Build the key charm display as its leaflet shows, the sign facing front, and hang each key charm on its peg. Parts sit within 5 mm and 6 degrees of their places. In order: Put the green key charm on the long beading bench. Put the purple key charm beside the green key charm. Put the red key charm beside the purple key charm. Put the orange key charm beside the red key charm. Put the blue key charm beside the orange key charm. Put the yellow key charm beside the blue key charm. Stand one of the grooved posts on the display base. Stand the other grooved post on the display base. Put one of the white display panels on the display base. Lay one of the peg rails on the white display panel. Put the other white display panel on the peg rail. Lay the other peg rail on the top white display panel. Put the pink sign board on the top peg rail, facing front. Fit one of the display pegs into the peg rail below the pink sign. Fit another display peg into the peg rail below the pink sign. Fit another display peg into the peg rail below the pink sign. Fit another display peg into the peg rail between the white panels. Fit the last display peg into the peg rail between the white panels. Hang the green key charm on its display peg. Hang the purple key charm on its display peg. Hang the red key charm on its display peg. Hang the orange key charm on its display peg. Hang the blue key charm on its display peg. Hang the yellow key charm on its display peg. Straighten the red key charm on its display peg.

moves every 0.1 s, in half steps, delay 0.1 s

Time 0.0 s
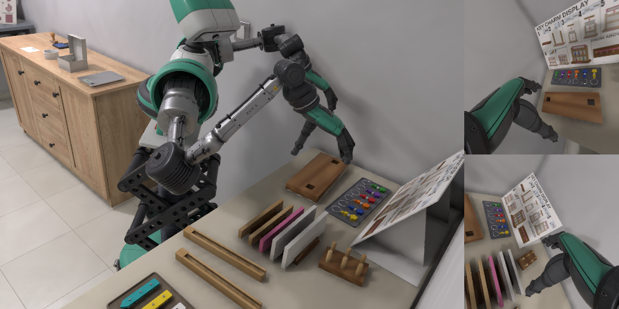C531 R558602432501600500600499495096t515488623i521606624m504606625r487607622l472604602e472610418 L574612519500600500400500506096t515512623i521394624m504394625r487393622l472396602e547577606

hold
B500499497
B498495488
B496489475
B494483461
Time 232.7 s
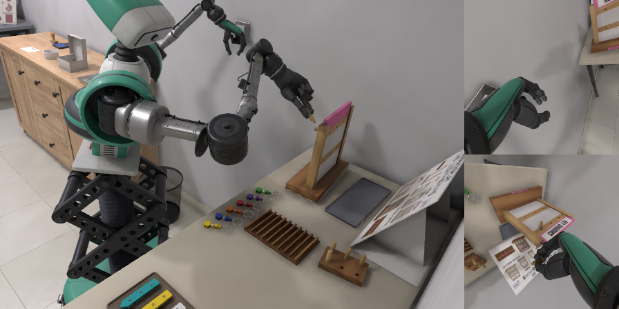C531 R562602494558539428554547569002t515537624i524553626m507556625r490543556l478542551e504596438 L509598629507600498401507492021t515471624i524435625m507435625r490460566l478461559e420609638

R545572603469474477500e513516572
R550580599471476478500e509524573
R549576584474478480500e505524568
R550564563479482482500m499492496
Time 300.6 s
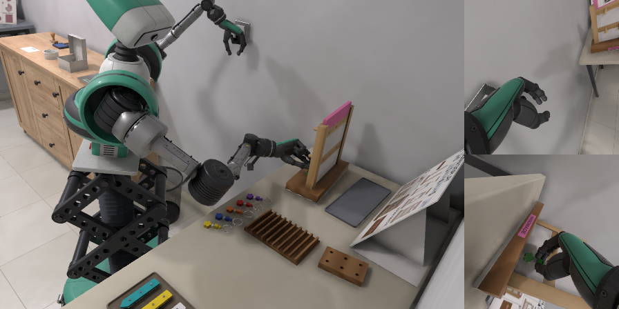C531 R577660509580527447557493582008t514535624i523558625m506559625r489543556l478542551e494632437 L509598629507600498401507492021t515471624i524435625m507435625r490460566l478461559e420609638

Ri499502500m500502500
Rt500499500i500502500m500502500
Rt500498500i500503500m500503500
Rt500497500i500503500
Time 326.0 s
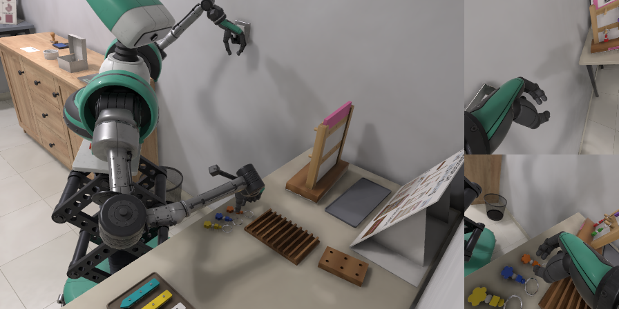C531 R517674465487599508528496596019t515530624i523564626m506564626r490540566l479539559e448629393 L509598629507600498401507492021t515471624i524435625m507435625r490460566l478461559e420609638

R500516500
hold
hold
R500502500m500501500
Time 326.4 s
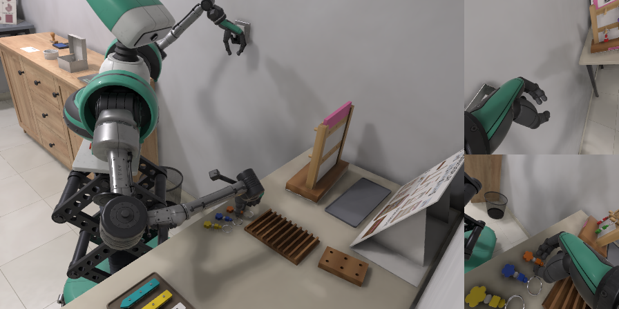C531 R517677466487599507528496596019t515530624i523564626m506563625r490540566l479539559e448630393 L509598629508600498401507492021t515471624i524435625m507435625r490460566l478461559e420609638

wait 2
Rt500504501i500494500m500496501
hold
Rt500505500i500494500m500495500
Rt500504499
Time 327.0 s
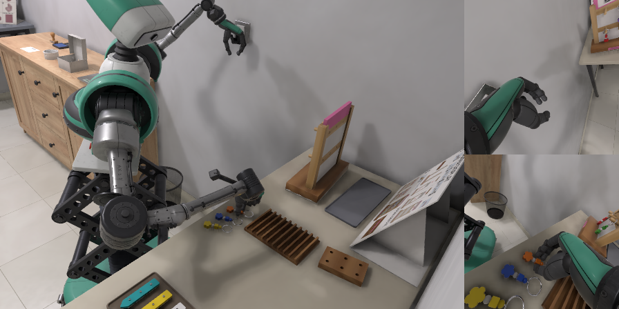C531 R517677466487599508528496596011t515533625i523559626m506560626r490540566l479539559e449630394 L509598629508600498401507492021t515471624i524435625m507435625r490460566l478461559e420609638

Rt500508498i500496499m500497499r500500499
Rt501512496i499494498m500495498r500500497l500500498
Rt501515495i499492497m499493497l501500497
Rr500500497
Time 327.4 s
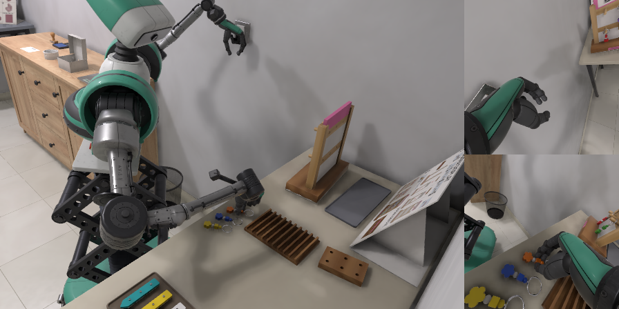C531 R517677466487599507528496596007t515536624i524558626m506559625r490540564l479539558e448630394 L509598629507600498401507492021t515471624i524435625m507435625r490460566l478461559e420609638

Rt502513496i499492497r500500497l501501497
Rr500500497
R499500498r500500497l500500498
R499496498r500500497l500500498
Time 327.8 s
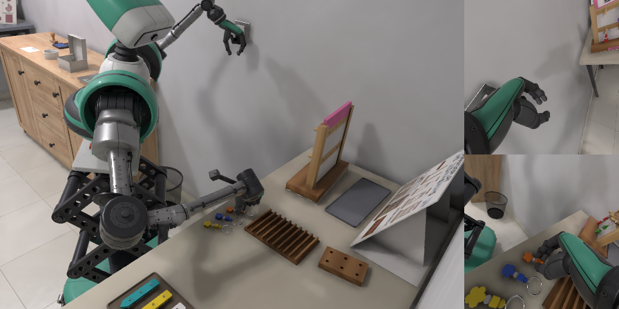C531 R517677466487599507528496596007t515536624i524557625m506558625r490540561l479540555e448630393 L509598629508600498401507492021t515471624i524435625m507435625r490460566l478461559e420609638

R501490502
R504482505499500496500t502510497i498495498m500496499r500501497l500501498
R510472511495502491500l500501498
R519462523492504484500
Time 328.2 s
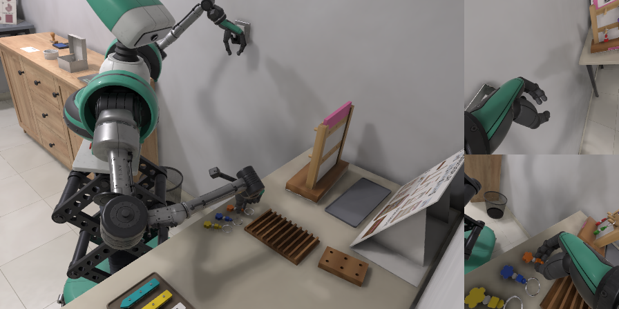C531 R518674466490599506528497596007t515536624i523558625m506558625r490541557l479540552e449629393 L509598629507600498401507492021t515471624i524435625m507435625r490460566l478461559e420609638

R530456538486506473500i499494498r499501499l500501499
R541452551480508462500
R552450562475510454500t501511497i499493498r499501499l500501499
R558448568473510448500t501512496i499492497m500495497r500502499
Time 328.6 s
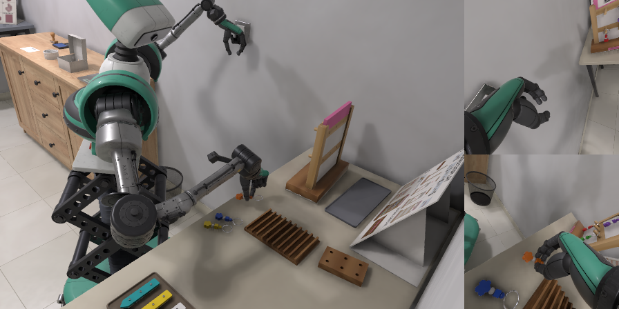C531 R526665475513599493533502594007t515536624i523558625m506558625r490542556l478541551e456631397 L509598629507600498401507492021t515471624i524435625m507435625r490460566l478461559e420609638

R562446573472510446500t501514495i499491497m500494497
R565446575472512444500
R565448575472512444500t502514495
R562448573472510444500
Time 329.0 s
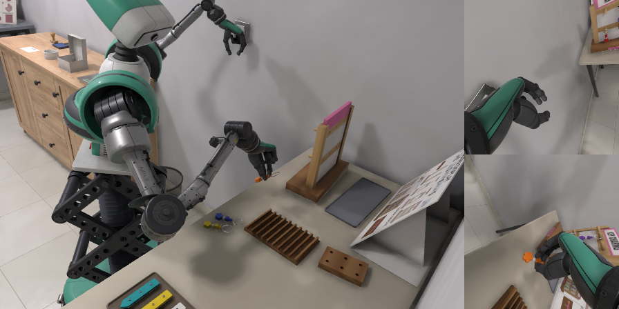C531 R540654489547584473542505590006t515536624i524557625m506558625r490543556l478542550e471639411 L509598629507600498401507492021t515471624i524435625m507435625r490460566l478461559e420609638

R562450573472510444500
R565452575471510442500
R566454572472512444500
R565454570472510444500
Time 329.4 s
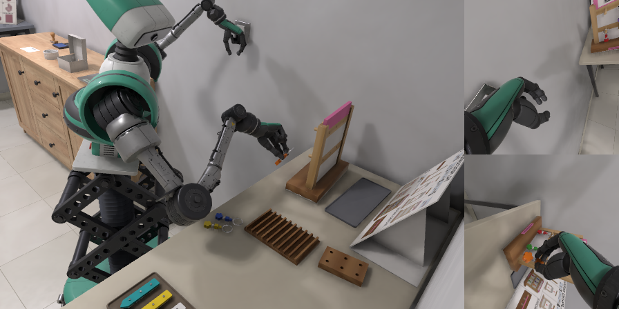C531 R554642503571554455551504586006t515536624i524557625m506558625r490543556l478542550e483642430 L509598629507600498401507492021t515471624i524435625m507435625r490460566l478461559e420609638

R564458562474510450500
R562464548476508457500
R555474529482506468500
R545484512488502477500
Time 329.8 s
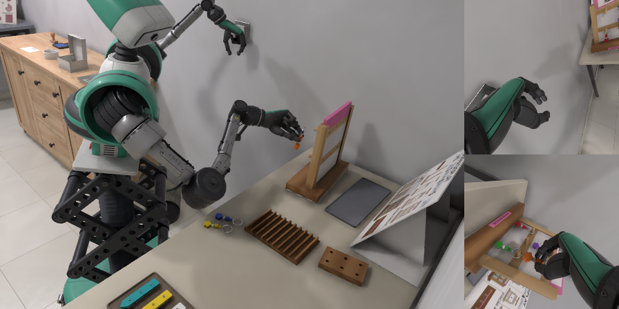C531 R566633513579524444558501582006t515536624i524557625m506558625r490543556l478542550e490640443 L509598629507600498401507492021t515471624i524435625m507435625r490460566l478461559e420609638

R534494499493500487500
R521500493496500495500
R512500492t502509497i498494498m500497499
hold
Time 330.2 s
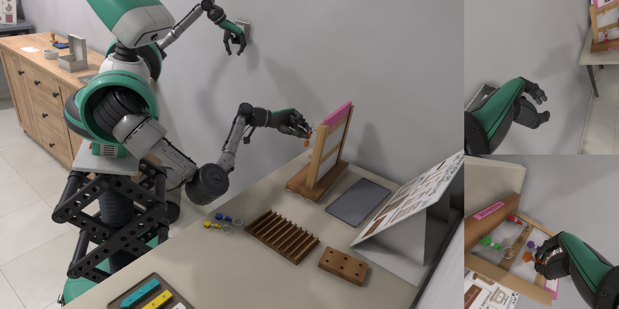C531 R572632513580517443558500581007t515536624i524557625m506558625r490543556l478542550e491639444 L509598629507600498401507492021t515471624i524435625m507435625r490460566l478461559e420609638

hold
hold
R501498497505500496500
R504498494507498491500
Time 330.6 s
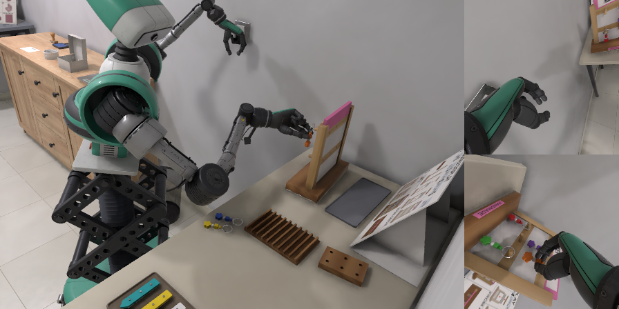C531 R572632513580517443558499581007t515536624i523558626m506558625r490543556l478542550e491639443 L509598629507600498401507492021t515471624i524435625m507435625r490460566l478461559e420609638

R511498488509498488500
R517498483507498491500
R521500480504500492500
R521502482
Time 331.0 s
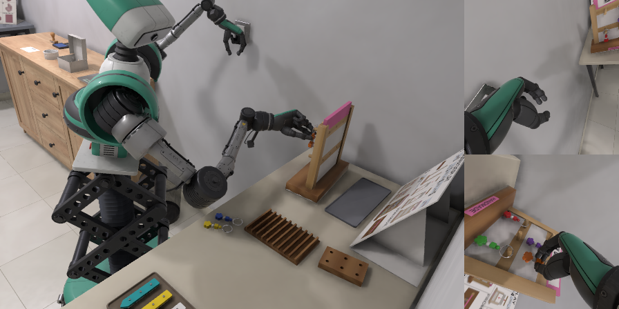C531 R575632510582515445557491582007t515536624i523558626m506558625r490543556l478542550e489639440 L509598629507600498401507492021t515471624i524435625m507435625r490460566l478461559e420609638

R517506488499500496500
R512506492
R505508496497500499500
R501506497
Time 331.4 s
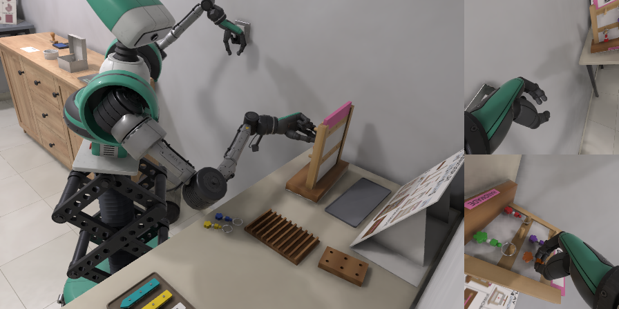C531 R578633508582513444557491582007t515536624i523558626m506558625r490543556l478542550e489639439 L509598629507600498401507492021t515471624i524435625m507435625r490460566l478461559e420609638

R499504498499500498500
hold
R500500500
hold
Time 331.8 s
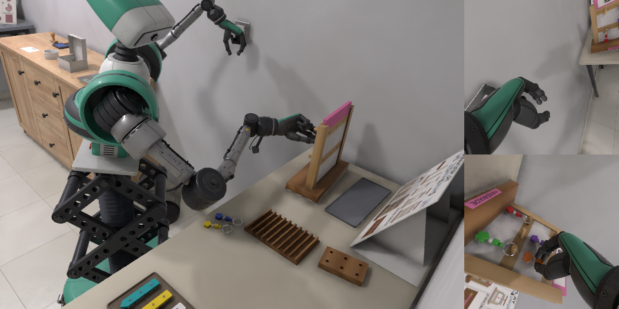C531 R578634508582512444557491582007t515536624i523558626m506558625r490543556l478542550e489640439 L509598629507600498401507492021t515471624i524435625m507435625r490460566l478461559e420609638

hold
Rt500505499i500497499m500498499
Rt499500500i500499500m500500501
Rt500499500i500501500m500501500
